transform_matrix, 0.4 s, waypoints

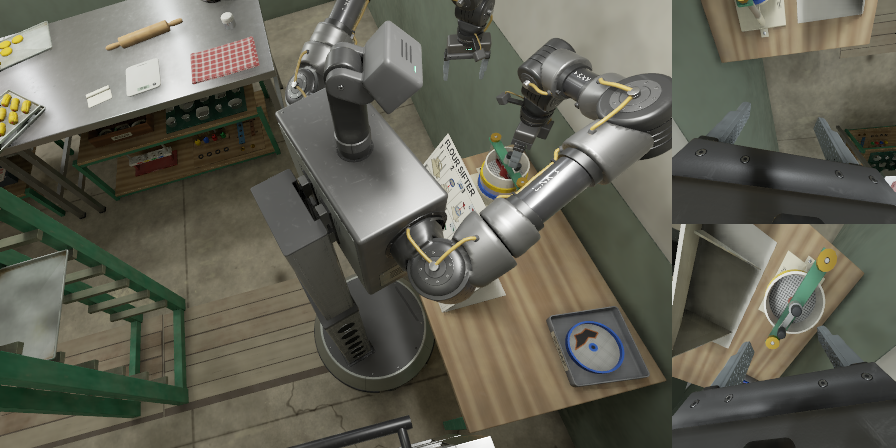R 513 -22 286, 0 0 -100, 87 50 0, 90. L 545 267 312, 0 0 -100, -82 57 0, 89. Base. Camera -109 -432 1154, 10 48 -87, 87 -46 -15
right matrix: -0.500 0.866 0.004 0.513 0.866 0.500 0.001 -0.022 -0.001 0.004 -1.000 0.286; gripper: 0.090
left matrix: -0.565 -0.825 0.004 0.545 -0.825 0.565 0.000 0.267 -0.002 -0.003 -1.000 0.312; gripper: 0.089
base: 0.000 0.000 0.000

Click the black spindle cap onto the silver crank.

right matrix: -0.500 0.866 0.000 0.482 0.866 0.500 0.000 -0.113 0.000 0.000 -1.000 0.313
left matrix: -0.565 -0.825 0.004 0.545 -0.825 0.565 0.002 0.266 -0.004 -0.002 -1.000 0.312
